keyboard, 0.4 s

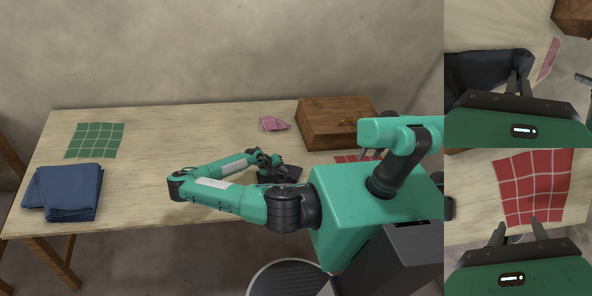R 686 998 884, 0 100 0, 100 0 8, 56. L 335 1129 890, 78 62 11, 61 -78 9, 9. Base. Camera 1169, 3 74 67, 100 -3 0

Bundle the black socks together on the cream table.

L> a4 f2 s1 k1 j3 z16
